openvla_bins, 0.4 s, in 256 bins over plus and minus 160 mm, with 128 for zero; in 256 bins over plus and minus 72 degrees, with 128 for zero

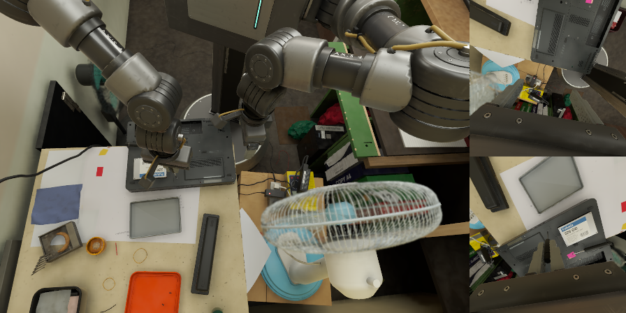R -171 31 692, -11 37 92, -98 -18 -4, 10. L 29 -50 675, -11 37 92, -11 -93 36, 92. Base. Camera 1529, 10 -37 -92

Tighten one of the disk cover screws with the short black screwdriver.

128 128 128 138 94 43 0 128 128 128 128 128 128 214 128 128 128
